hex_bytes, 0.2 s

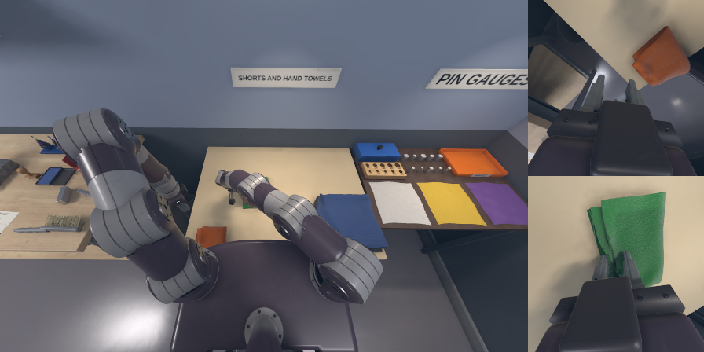R -95 856 479, 36 90 25, 93 -37 -1, 28. L -347 702 322, 0 100 1, 58 1 -82, 41. Base. Head 0 56. Camera 1695, 0 83 56, 100 0 0

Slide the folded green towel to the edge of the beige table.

80A7B27D48237FB805A6E800800800800800800911800800800800800
